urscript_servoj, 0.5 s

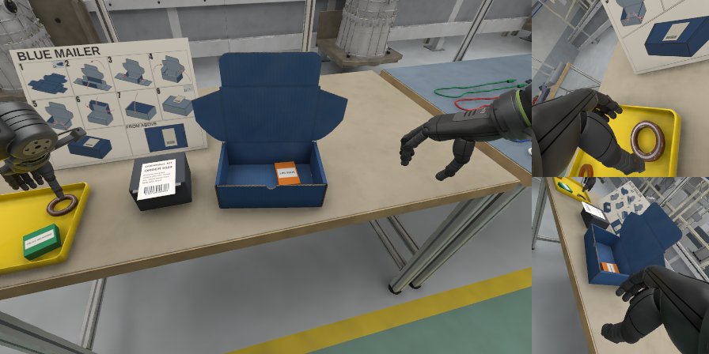R joints 93 80 -75 117 107 -67 -13, 448 -267 187, 4 4 -100, 64 77 6, 43, tips 13 11 104, 18 67 105, 3 67 105, -10 68 102, -23 70 92. L joints 124 65 -138 97 64 -80 95, 508 483 66, -10 5 -99, -45 -89 0, 68, tips 13 1 105, 18 -79 105, 3 -80 106, -10 -80 102, -23 -80 90. Torso joints 601. Base. Head 0 45. Camera 134 0 474, 71 0 -71, 0 -100 0
servoj([1.6251, 1.3940, -1.3008, 2.0384, 1.8758, -1.1666, -0.2222]) # right
rq_move(118) # right
set_thumb([0.013, 0.011, 0.104]) # right
set_index([0.018, 0.067, 0.105]) # right
set_middle([0.003, 0.067, 0.105]) # right
set_ring([-0.010, 0.068, 0.102]) # right
set_little([-0.023, 0.070, 0.092]) # right
servoj([2.1687, 1.1388, -2.4069, 1.6943, 1.1191, -1.3972, 1.6508]) # left
rq_move(40) # left
set_thumb([0.013, 0.001, 0.105]) # left
set_index([0.018, -0.079, 0.105]) # left
set_middle([0.003, -0.080, 0.106]) # left
set_ring([-0.010, -0.080, 0.102]) # left
set_little([-0.023, -0.080, 0.090]) # left
set_torso([0.601])
set_base([0.000, 0.000, 0.0000])
set_head([0.0016, 0.7813])

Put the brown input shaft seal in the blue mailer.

rq_move(117) # right
set_thumb([0.013, 0.012, 0.104]) # right
set_index([0.018, 0.068, 0.105]) # right
servoj([2.0612, 1.1223, -2.4106, 1.6709, 1.0786, -1.3203, 1.7145]) # left
rq_move(24) # left
set_thumb([0.013, 0.003, 0.105]) # left
set_index([0.018, -0.083, 0.105]) # left
set_middle([0.004, -0.083, 0.106]) # left
set_ring([-0.010, -0.083, 0.102]) # left
set_little([-0.023, -0.082, 0.089]) # left
set_base([0.000, 0.000, 0.0005])
